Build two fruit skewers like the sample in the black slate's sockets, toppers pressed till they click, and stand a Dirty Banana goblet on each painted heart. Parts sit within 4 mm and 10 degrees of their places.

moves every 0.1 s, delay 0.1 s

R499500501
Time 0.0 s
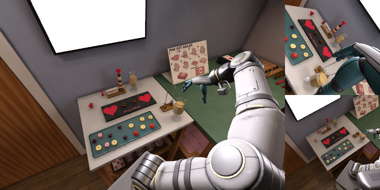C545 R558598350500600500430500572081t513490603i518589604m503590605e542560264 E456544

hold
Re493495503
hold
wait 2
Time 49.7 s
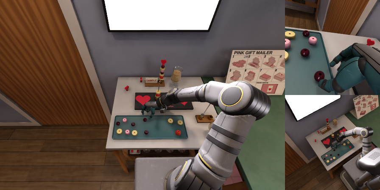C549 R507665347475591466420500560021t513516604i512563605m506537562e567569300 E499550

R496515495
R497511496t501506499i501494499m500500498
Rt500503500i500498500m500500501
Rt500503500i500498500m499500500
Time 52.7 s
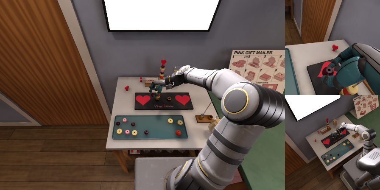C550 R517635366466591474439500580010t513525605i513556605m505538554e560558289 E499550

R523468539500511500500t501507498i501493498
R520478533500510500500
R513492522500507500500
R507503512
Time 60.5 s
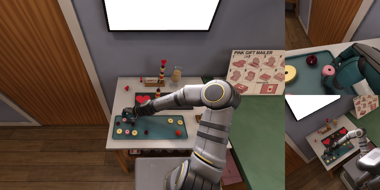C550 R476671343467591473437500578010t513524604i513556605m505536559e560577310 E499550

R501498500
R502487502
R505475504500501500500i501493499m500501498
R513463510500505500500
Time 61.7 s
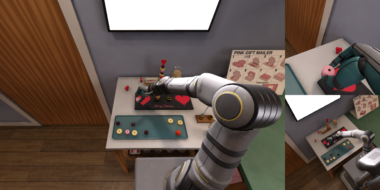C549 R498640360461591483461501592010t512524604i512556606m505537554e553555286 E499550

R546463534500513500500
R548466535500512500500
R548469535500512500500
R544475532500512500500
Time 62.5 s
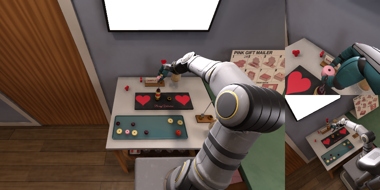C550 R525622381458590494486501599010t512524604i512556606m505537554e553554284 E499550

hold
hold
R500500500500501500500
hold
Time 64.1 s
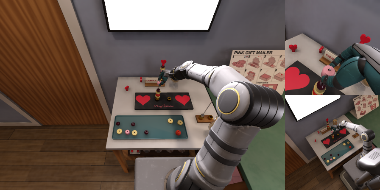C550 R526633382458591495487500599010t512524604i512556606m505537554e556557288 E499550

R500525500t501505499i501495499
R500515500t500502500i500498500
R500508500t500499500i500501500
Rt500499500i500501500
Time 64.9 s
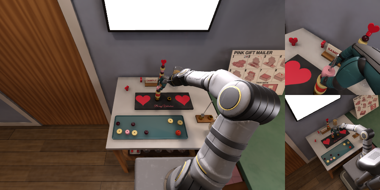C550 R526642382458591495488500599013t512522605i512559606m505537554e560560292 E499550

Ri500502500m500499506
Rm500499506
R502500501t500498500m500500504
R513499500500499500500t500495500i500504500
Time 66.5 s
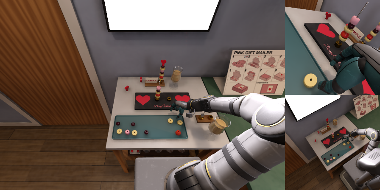C549 R547658347474596486453500588026t512513605i512566606m505536562e572559277 E499550

R498509497
hold
hold
hold
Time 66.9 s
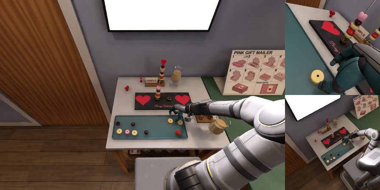C549 R546663345475596486451500587026t512513605i512566606m505536562e575561278 E499550

R498507499
R496514498499501501500
R494520497
R494520498t500503500i500497500
R495517498500500500500t501505499i501495499
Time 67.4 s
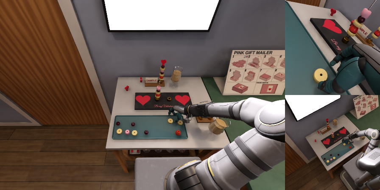C549 R545667344474595485452500588026t512513605i512566606m505536562e578563279 E499550

R496513498t500503500i500497500
Rt500503499i500496499
Rt500500501i500501500
hold
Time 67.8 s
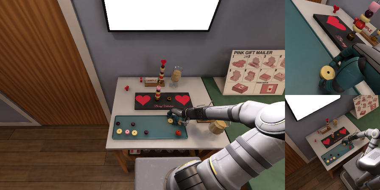C549 R543672343474595485452500588020t512516604i513562605m505536562e582567281 E499550

Rt500501500i500498500
Rt500505500i500496500
Rt500506500
Ri500496500
Rt500502500i500498500
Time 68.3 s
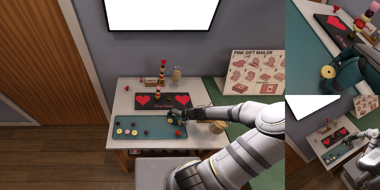C549 R543672343474596485452500588017t512519605i513560605m505536562e582567281 E499550

Rt501505499i501494499m500500498
Rt501506498i501493498m500500497
Rt501508498i501491498
Rt500505499i500494499m500500497
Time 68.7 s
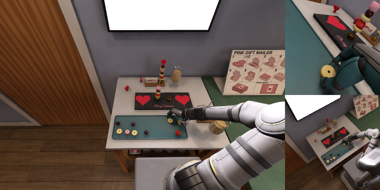C549 R543672343474596485452500588015t513520605i513559605m505536561e582567281 E499550

Ri500496499m500500497
hold
hold
R500488502
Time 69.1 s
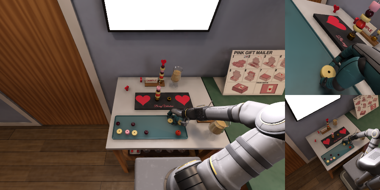C549 R543672343474596485452500588015t512520605i513559605m505537557e582567281 E499550

R500476505
R499461514
R497452523
R496448532
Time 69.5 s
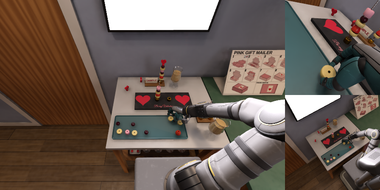C549 R543667344474596486452500588015t512520605i513559605m505536557e576562279 E499550

R495448537500501500500
R494449540
R492450540t501506499i501494499
R488451541t501505499i500495500
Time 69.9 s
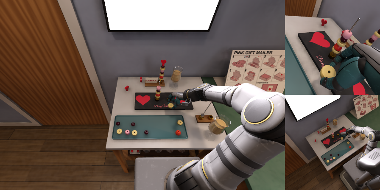C549 R542647357474596486453501588015t512520605i513559605m505536557e565556279 E499550

R484453541500501500500
R477456541
R473460540
R471469535501501501500
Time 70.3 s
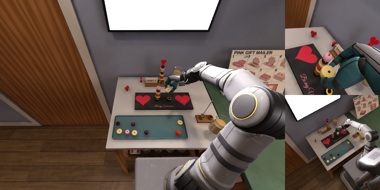C550 R536631371475596485453501588015t512521604i512559606m505536557e561556284 E499550

R474479528
R482493518
R490503510
R496507505
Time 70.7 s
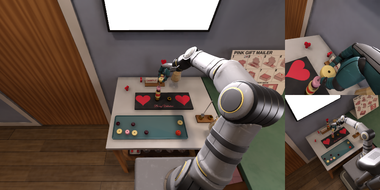C550 R527622381474596486454501589015t513521604i512559606m505536557e559558290 E499550

hold
hold
hold
hold
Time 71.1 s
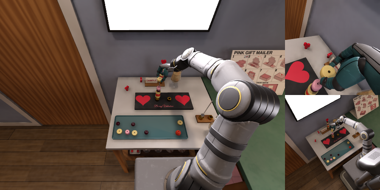C550 R526624382474596486454500589015t513521604i512559606m505536557e559559292 E499550

R501501499
R501502498
R501504498
R500505499
R500508499
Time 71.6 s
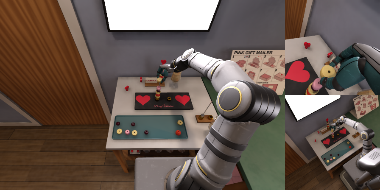C550 R526625382474596486454500589015t513521604i512559606m505536557e559559291 E499550

R500510500
R500511500
R501512500t499504499
R501516500
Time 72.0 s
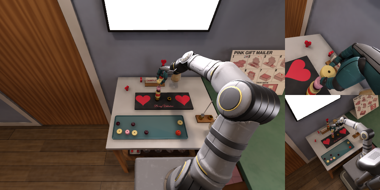C550 R526628382474596486454500589015t513521604i512559606m505536557e560560292 E499550

R501521500500501499500
R500520500
R500516500t501503500i501496499
R500509500500500500500t500501500i500499500
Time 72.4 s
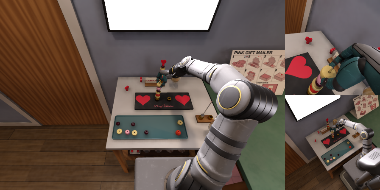C550 R526634382474596486455500589015t511520604i512559606m505536557e561561294 E499550

R501506500t500499500i500501500
Rt500499500i500502500
Rt500498500i500502500
R500500500t500498500i500503500
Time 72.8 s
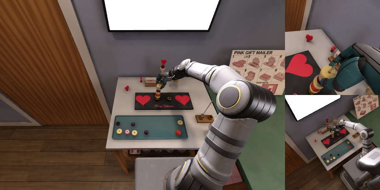C550 R526637382474596486455500589017t511519605i512560606m505536557e561562294 E499550

Rt500495500i500506500m500500501
Rt501496500i500504500m500500503
Rm500500504
R501497500m500500504
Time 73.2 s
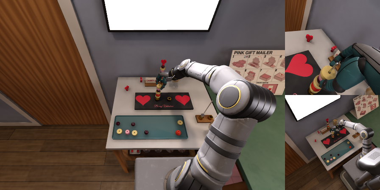C550 R526637382474596486455500589023t511515605i512565606m505536558e561562295 E499550

R503488501500499500500i500499500
R504477502
R500471499500498501500m500500501
R493473494500496501500t500501500i500498500
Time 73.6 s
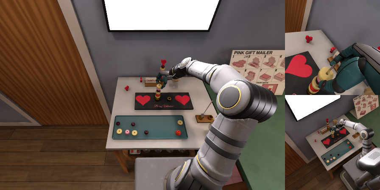C550 R527634382474596486454500589024t512514605i512565606m505536562e561561294 E499550

R481485487499491502500t500502500
R470498480498485503500t501502500
R461512474498482503500
R456521469498481503500
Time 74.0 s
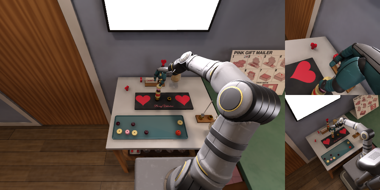C549 R521628378474595483446500584022t512515605i513563606m505536562e559559292 E499550

R455528465497481503500
R457531463497481503500
R461534461497482503500
R465536460497482503500
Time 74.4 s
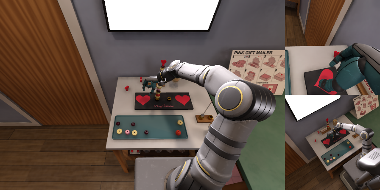C550 R508635368475594476430500572021t513516605i513563606m505536562e559561294 E499550

R469539458497483503500
R473541458497483503500
R478540462497485502500
R483537468497487501500
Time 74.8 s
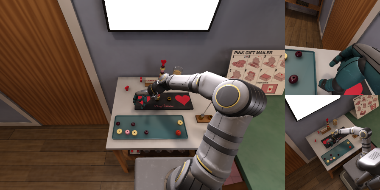C550 R495650351479592467415500553021t513516605i513563606m505536562e561565299 E499550

R488532476
R492526483499496500500
R496516491
hold
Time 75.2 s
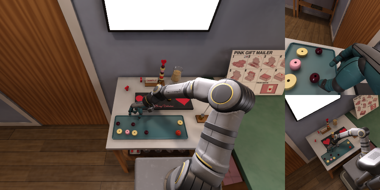C550 R490662342482591462410500543021t513516605i513563606m505536562e562570304 E499550

hold
hold
hold
R499506498
R498513495
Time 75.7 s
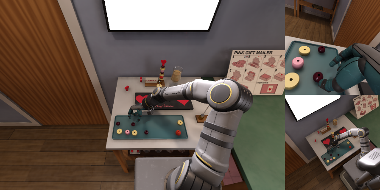C550 R489664341482591462410500543021t513516605i513563606m505536562e562571305 E499550

R497518493
R497518493500500501500t500503500i500496500
R498515494i500495499
R499511495t500507499i501491498m500500498
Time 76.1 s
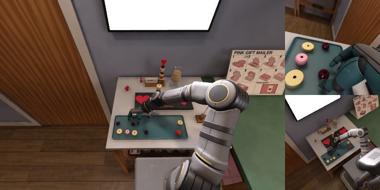C550 R488669338482591462409500543019t513517605i513561606m505536562e563574307 E499550

Rt500501500i500498500m500501500
Rt500503499i500496499m500500499
R500500500t500499501i500503501m500500501
R500500500t500501500i500499500
